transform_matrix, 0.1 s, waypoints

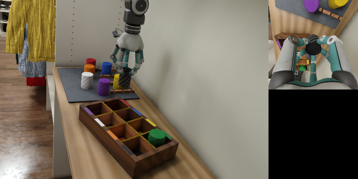R 627 83 177, 0 1 -100, 88 -48 0, 44, tips 0 -30 146, 29 -9 146, 18 24 145, -17 24 146, -28 -9 146. Base. Camera 358 -755 503, 32 85 -42, 95 -28 16
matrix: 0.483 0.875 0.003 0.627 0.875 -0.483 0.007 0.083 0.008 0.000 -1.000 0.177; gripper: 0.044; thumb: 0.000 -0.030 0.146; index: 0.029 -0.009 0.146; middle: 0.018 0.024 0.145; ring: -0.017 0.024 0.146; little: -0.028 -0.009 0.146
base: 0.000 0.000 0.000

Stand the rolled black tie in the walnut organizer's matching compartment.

matrix: 0.509 0.861 0.000 0.619 0.861 -0.509 -0.004 -0.004 -0.004 0.002 -1.000 0.177; gripper: 0.029; thumb: 0.000 -0.023 0.144; index: 0.017 -0.006 0.141; middle: 0.011 0.016 0.142; ring: -0.011 0.015 0.142; little: -0.018 -0.005 0.142
base: 0.000 -0.001 0.000
